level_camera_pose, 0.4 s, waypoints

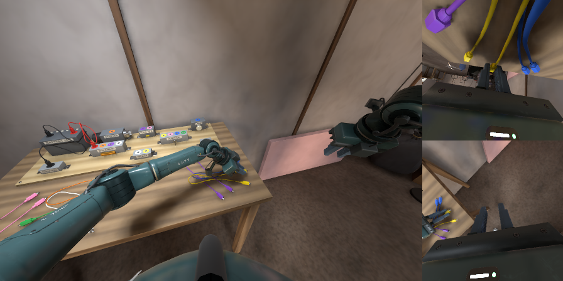R 383 299 321, 11 91 41, 97 0 -26, 26. L 136 486 408, 69 72 11, -15 -1 99, 13. Base. Head 0 38. Camera 512, 0 62 79, 100 0 0
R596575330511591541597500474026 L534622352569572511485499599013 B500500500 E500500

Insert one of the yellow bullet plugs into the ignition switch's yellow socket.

L531606352557582498505499600001
